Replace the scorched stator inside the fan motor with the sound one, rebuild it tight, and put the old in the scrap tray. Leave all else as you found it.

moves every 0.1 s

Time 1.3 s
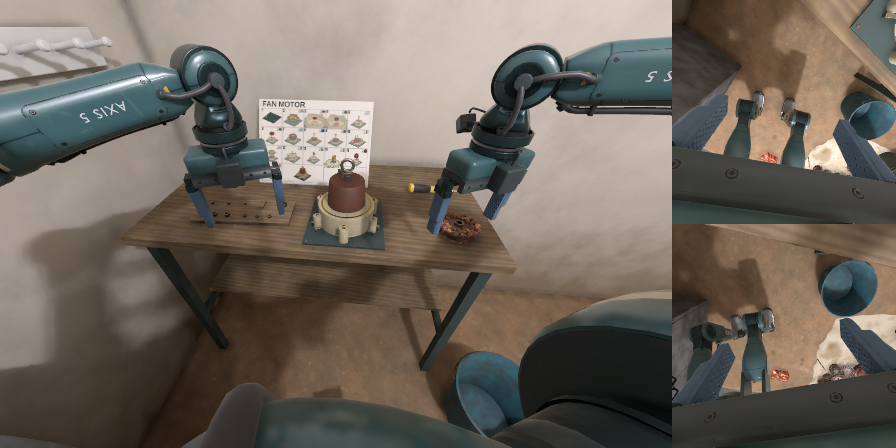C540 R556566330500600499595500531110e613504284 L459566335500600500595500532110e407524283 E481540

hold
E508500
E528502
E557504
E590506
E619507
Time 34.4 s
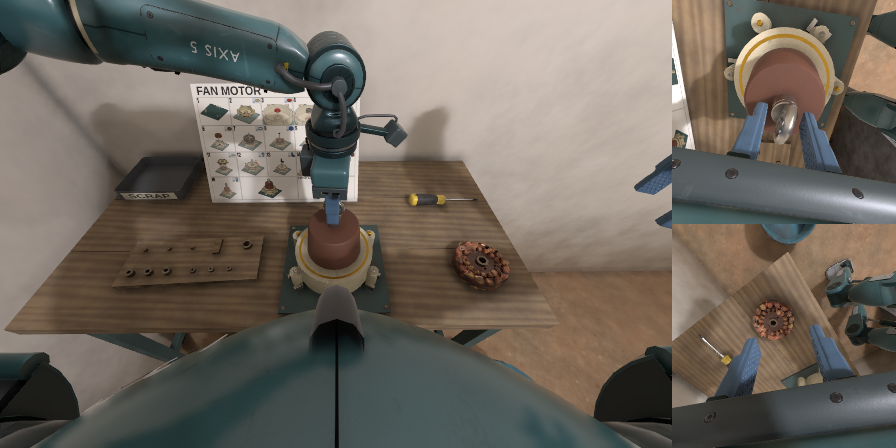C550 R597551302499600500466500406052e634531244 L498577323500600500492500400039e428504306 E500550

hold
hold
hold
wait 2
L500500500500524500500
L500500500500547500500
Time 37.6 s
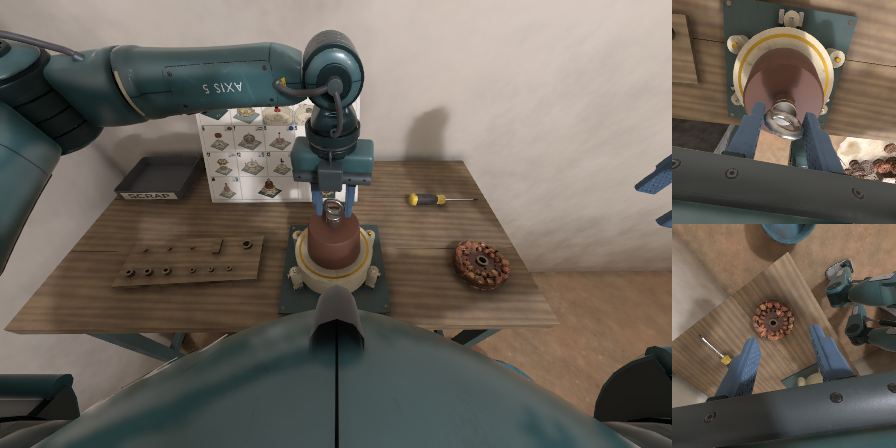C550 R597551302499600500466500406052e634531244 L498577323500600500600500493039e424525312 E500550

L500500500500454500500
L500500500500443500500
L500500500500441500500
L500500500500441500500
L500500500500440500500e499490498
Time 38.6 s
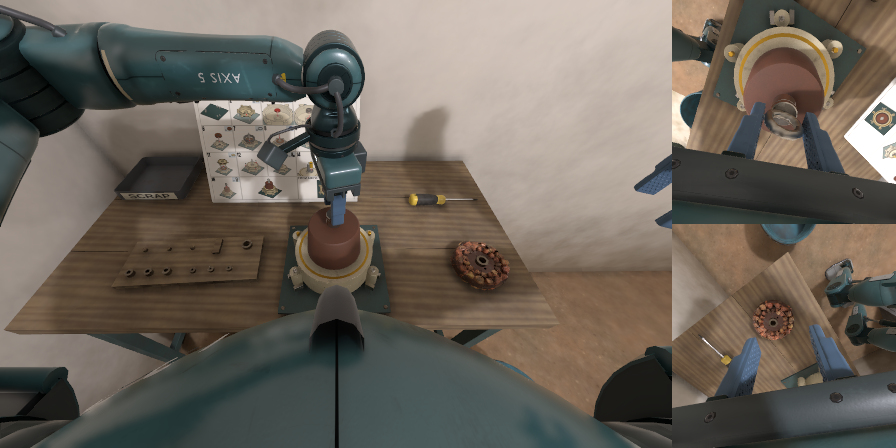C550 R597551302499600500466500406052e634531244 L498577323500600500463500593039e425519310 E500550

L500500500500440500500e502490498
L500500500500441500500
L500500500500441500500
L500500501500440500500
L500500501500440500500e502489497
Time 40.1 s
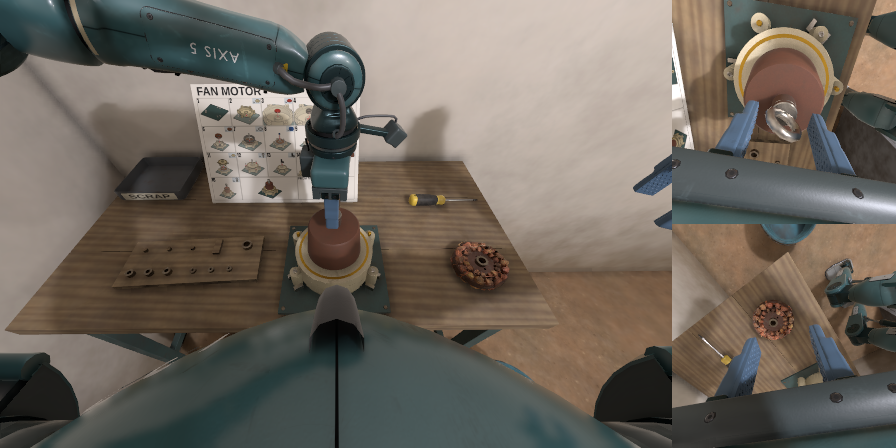C550 R597552302499600500466500406052e634531244 L498577323500600500492500400052e427505306 E500550

hold
L500500500500524500500
L500500500500548500500
L500500501500559500500
L500500501500559500500
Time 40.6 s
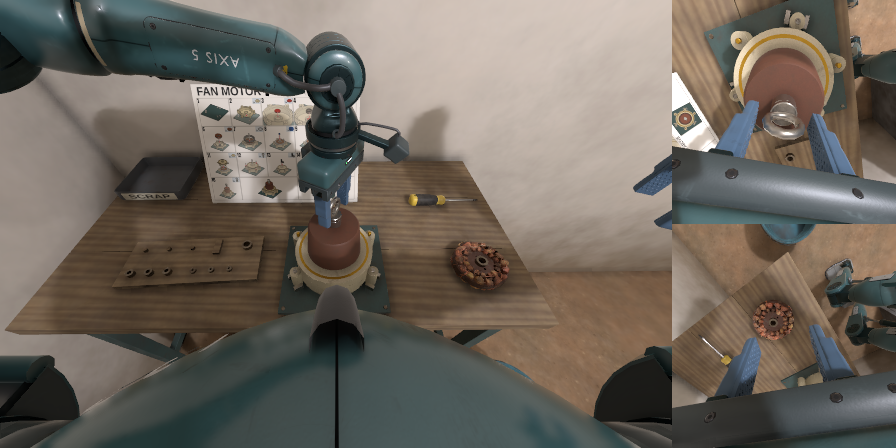C550 R597552302499600500466500406052e634531244 L498577323500600499451500413052e426508308 E500550

L500500500501559500500
L500500500500560500500
L500500500500560500500
L500500500500559500500e498508502
L500500499500559500500
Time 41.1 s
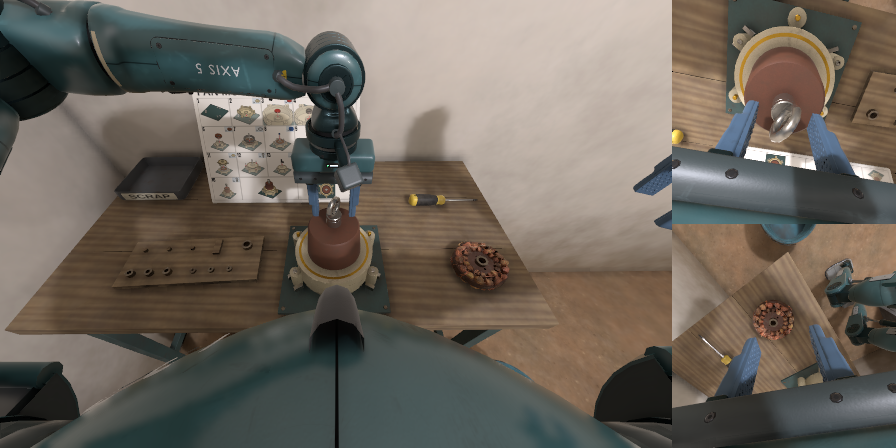C550 R597552302499600500466500406052e634531244 L498577323500600500401500512052e425514309 E500550

L500500500500560500500
L500500500500560500500
L500500500500559500500
L500500500500559499500
L500500500500559500500e499506501
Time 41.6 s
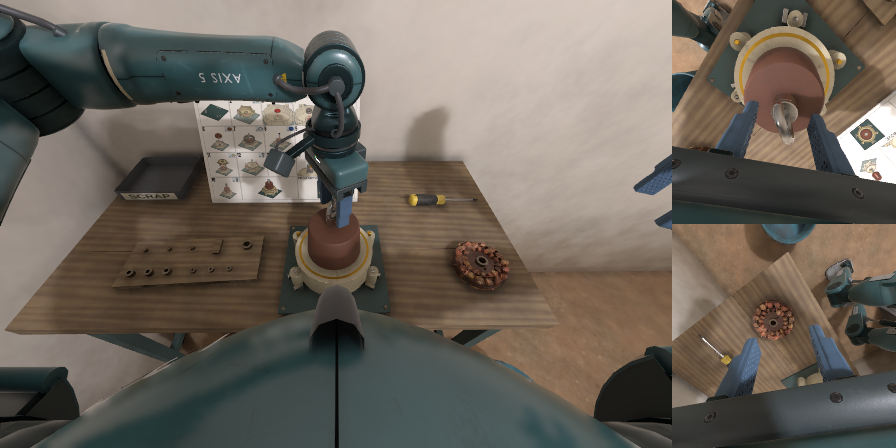C550 R597552302499600500466500406052e634531244 L498577323500600500463500593052e424519311 E500550

L500500500500559500500
L500500500500560500500
L500500500500560500500
L500500500500559500500
L500500500500559500500
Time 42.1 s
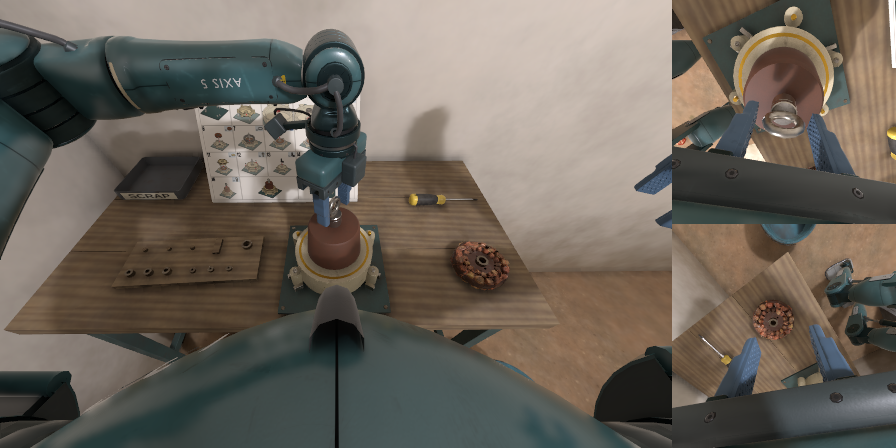C550 R597551302499600500466500406052e634531244 L498577323500600500564500577052e424523311 E500550

L500500501500559500500e501504501
L500500500500560500500
L500500500500556500460
L500500500500536500460
L500500500500514500460
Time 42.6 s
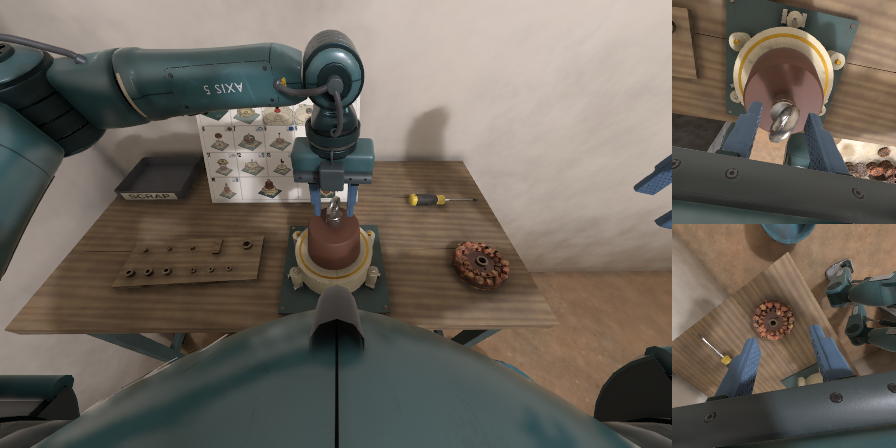C550 R597552302499600500466500406052e634531244 L498577323500600500600500494041e424526312 E500550

L500500500500502500460
hold
hold
hold
hold
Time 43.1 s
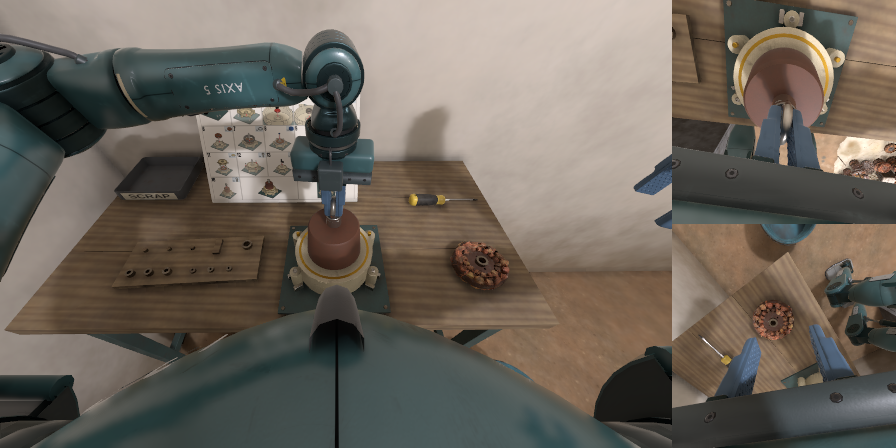C550 R597552302499600500466500406052e634531244 L498577323500600500600500492009e424526312 E500550

L500500500500496500500
L500500500500476500500
L500500500500455500500
L500500500500443500500e501493499
L500500500500441500500
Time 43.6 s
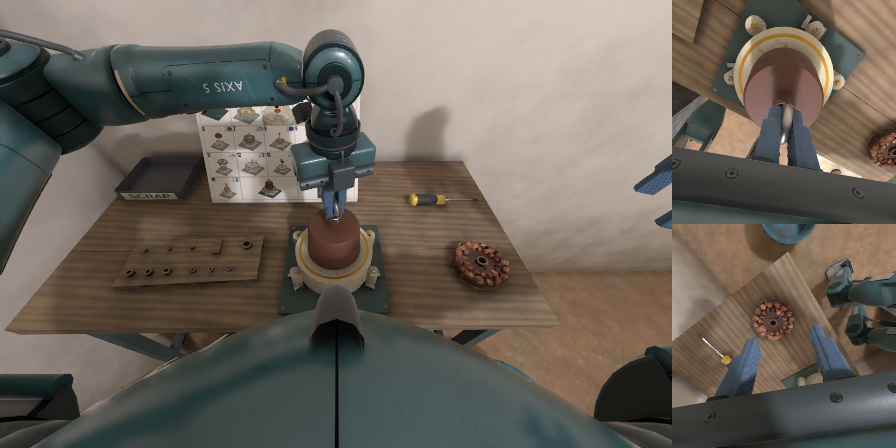C550 R597552302499600500466500406052e634531244 L498577323500600500590500544009e424524311 E500550

L500500500500441500500
L500500500500441500500
L500500500500440500500e500490498
L500500500500440500500
L500500500500440500500
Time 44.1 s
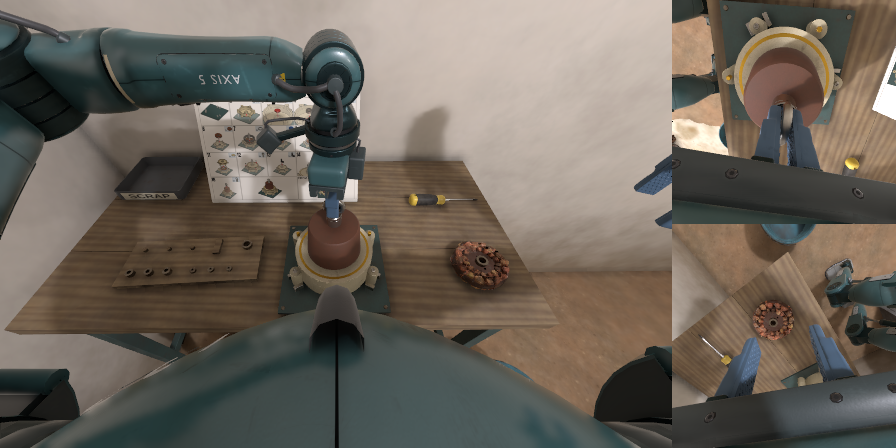C550 R597552302499600500466500406052e634531244 L498577323500600500505500600009e424520311 E500550

L500500500500440500500
L500500500500441500500
L500500500500441500500
L500500501500440500500e501488497
L500500501500440500500
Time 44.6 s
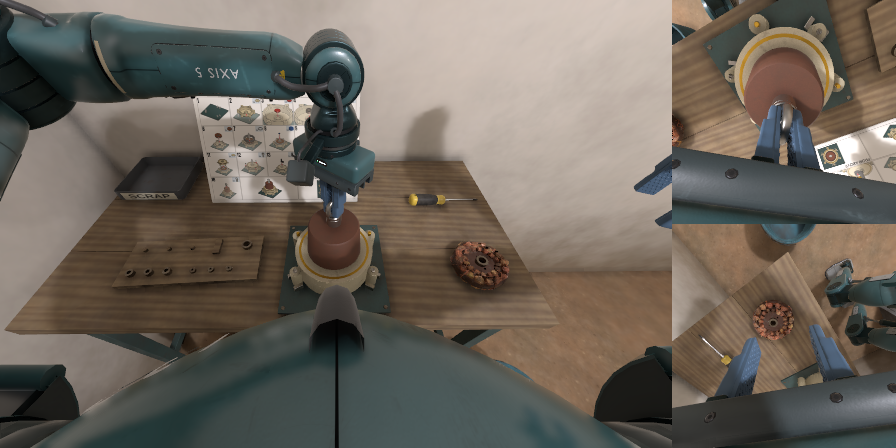C550 R597552302499600500466500406052e634531244 L498577323500600500414500552009e425516310 E500550

L500500501500441500500
L500500500500441500500
L500500500500440500500
L500500500500440500500
L500501501500440500500
